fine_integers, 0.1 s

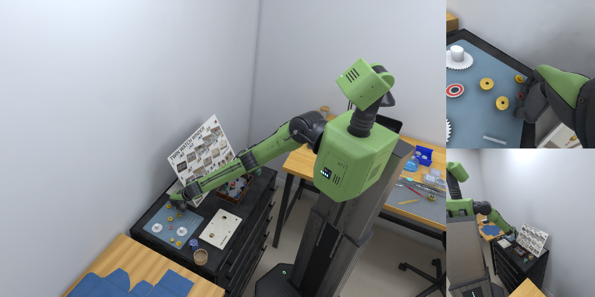R 407 -561 881, 0 1 -100, 26 -97 -1, 8, tips 18 31 106, 18 63 107, 6 44 65, -10 42 57. Base. Camera 872 346 2147, -48 -59 -66, -78 62 2
40746,-56094,88148,-31065,-4106,-1,759,1751,3061,10614,1816,6291,10725,631,4351,6476,-1033,4186,5733,0,0,0

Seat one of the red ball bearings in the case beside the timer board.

40703,-56061,88027,-31040,-4107,23,0,1833,3396,10451,1908,5706,10518,631,4451,6328,-1031,4218,5608,1,0,1
